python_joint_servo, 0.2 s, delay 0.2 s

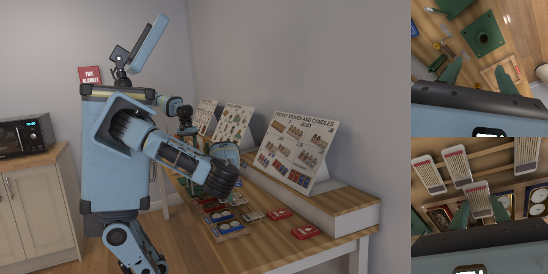R joints 64 38 -75 113 60 -92 71, 373 -154 870, 0 0 -100, -1 -100 0, 45. L joints 121 64 -122 128 88 -73 -73, 344 294 988, 0 -1 -100, -70 71 0, 67. Torso joints 503. Base. Camera -11 -1135 1386, 30 93 -23, 94 -33 -10
right.servo_j([1.113, 0.665, -1.311, 1.967, 1.044, -1.608, 1.233])
right.gripper.move(0.045)
left.servo_j([2.107, 1.124, -2.135, 2.240, 1.531, -1.275, -1.281])
left.gripper.move(0.067)
torso.move(0.503)
base.move(0.000, 0.000, 0.000)

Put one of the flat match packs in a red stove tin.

right.servo_j([1.044, 0.611, -1.360, 2.080, 0.957, -1.648, 1.390])
right.gripper.move(0.039)
left.servo_j([2.106, 1.123, -2.135, 2.240, 1.531, -1.275, -1.280])
